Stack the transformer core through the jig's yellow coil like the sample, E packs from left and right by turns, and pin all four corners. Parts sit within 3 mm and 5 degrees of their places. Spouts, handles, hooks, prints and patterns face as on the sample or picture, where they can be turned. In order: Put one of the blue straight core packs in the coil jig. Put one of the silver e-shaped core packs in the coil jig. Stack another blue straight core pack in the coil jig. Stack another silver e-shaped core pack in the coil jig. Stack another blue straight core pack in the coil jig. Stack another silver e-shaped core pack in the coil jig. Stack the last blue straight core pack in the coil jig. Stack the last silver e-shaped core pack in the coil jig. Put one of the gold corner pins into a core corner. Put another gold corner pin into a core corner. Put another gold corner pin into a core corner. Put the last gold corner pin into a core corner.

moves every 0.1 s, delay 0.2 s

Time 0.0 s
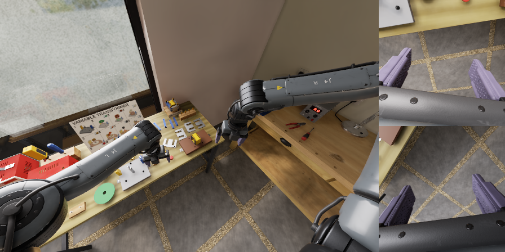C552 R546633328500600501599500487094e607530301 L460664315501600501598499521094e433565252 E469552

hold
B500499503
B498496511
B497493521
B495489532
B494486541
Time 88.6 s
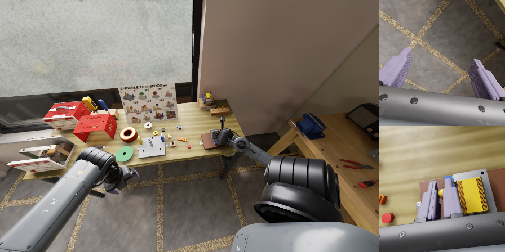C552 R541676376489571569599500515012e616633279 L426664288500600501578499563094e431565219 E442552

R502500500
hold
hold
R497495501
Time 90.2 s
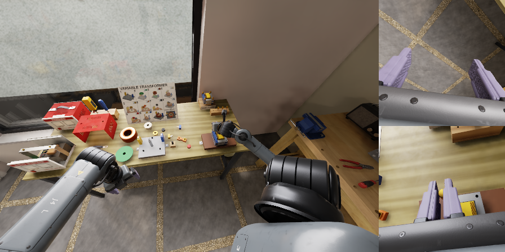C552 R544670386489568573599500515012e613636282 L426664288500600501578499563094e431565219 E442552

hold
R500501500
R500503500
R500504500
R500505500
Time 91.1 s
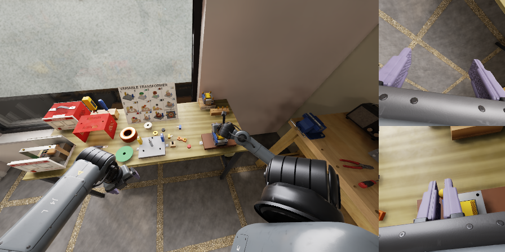C552 R544672386489568573599500515012e614635282 L426664288500600501578499563094e431565219 E442552

R500505500
R500505500
R500506500
R500506500
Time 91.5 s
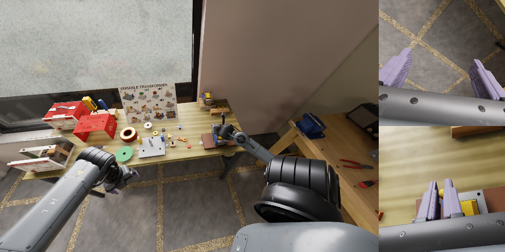C552 R544675386489567573599500515012e614634283 L426664288500600501578499563094e431565219 E442552

R500506500
R500505500
R500505500
R500505500
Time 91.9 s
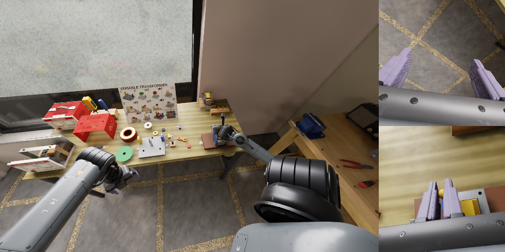C552 R544678386489568573599500515012e615634283 L426664288500600501578499563094e431565219 E442552

R500505500
R500506500
R500506499
R500505499
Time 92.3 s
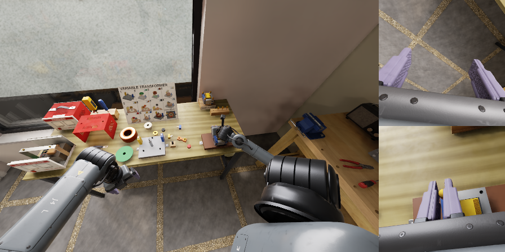C552 R544680386489568573599500515012e615634284 L426664288500600501578499563094e431565219 E442552

R500505500
R500506500
R500506500
R500505500500500500510
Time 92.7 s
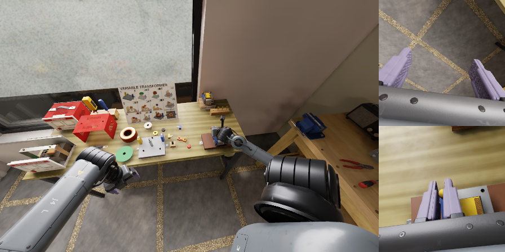C552 R544682386489568573599500515012e615633284 L426664288500600501578499563094e431565219 E442552

hold
hold
hold
hold
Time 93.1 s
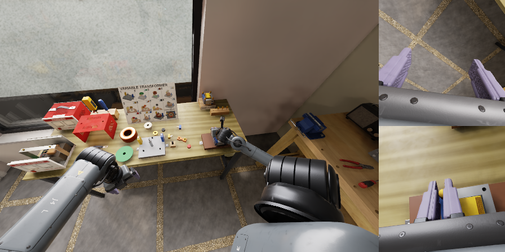C552 R544684386489568573599500515012e615633284 L426664288500600501578499563094e431565219 E442552

hold
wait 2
R500491501500500500506e498502497
R501484504
R505488518499500500500
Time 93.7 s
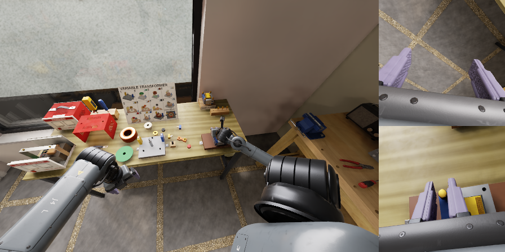C552 R544684386489568573599500515022e614634284 L426664288500600501578499563094e431565219 E442552

R511494534
R513495543499500500500e485505522
R514496546e484504526
R514496546499500500500e485500530
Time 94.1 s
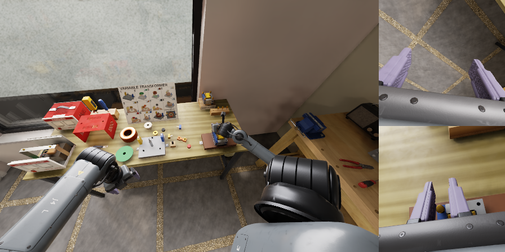C552 R547679397489568572599500515028e610636290 L426664288500600501578499563094e431565219 E442552

R515496546e486496532
R514496545499500500500e487492533
R514498543e487490533
R514499542499500499500e486488532
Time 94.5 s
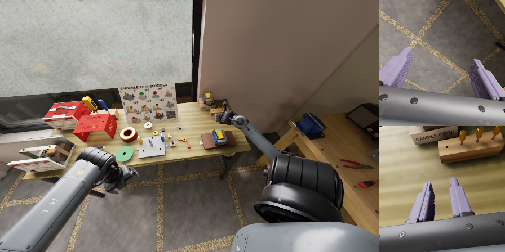C552 R553677418489569571599501515028e603634304 L426664288500600501578499563094e431565219 E442552

R513500541e485487532
R511503539499500500500e485486531
R510507533e485487527
R507509520e488492516
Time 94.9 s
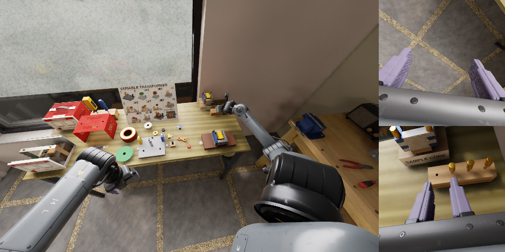C552 R558677435489570570599500515028e599630315 L426664288500600501578499563094e431565219 E442552

R503511508e493498506
R501509501
hold
hold
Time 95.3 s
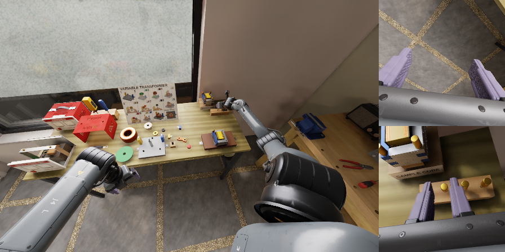C552 R561682444489571569599501515028e593627323 L426664288500600501578499563094e431565219 E442552

hold
R500507504
R499513509
R498512510
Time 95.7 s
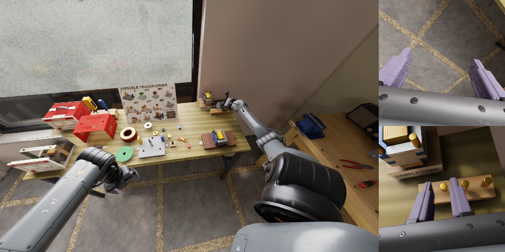C552 R561682445489571570599500515028e592626323 L426664288500600501578499563094e431565219 E442552

R499509508
R500506504
hold
hold
